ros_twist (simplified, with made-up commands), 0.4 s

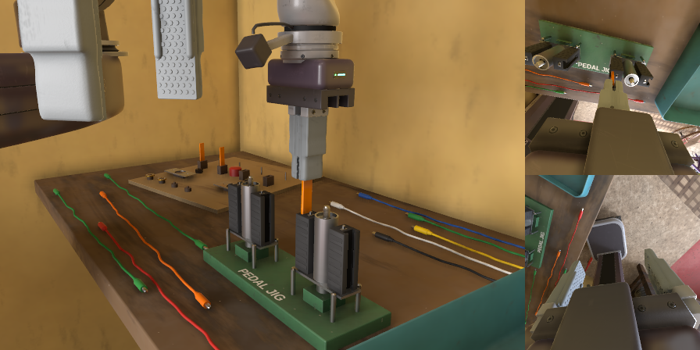R 331 -113 288, 0 0 -100, 0 -100 0, 94. L 369 179 175, 0 0 -100, 79 -62 0, 3. Base. Camera 470 -338 304, -28 93 -25, 96 29 -1

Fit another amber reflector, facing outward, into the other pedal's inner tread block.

right_twist: {linear: {x: 0.001, y: 0.000, z: 0.000}, angular: {x: 0.00, y: 0.00, z: 0.00}}
right_gripper: {position: 0.094}
left_twist: {linear: {x: 0.002, y: 0.001, z: -0.079}, angular: {x: 0.00, y: 0.00, z: 0.00}}
left_gripper: {position: 0.000}
cmd_vel: {linear: {x: 0.000, y: 0.000}, angular: {z: 0.000}}
